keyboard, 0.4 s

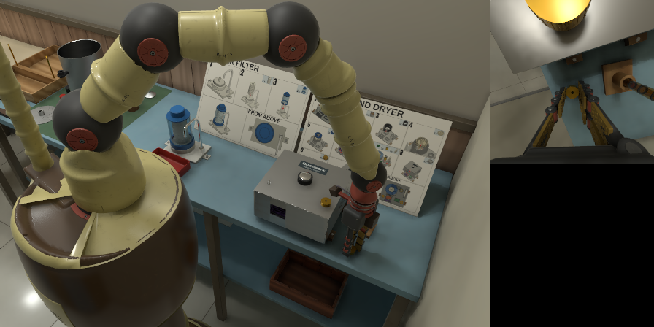R 279 944 696, 0 100 0, 70 0 72, 26. Base. Camera 969, -1 67 74, 100 2 0

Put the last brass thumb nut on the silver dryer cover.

> r26 x11
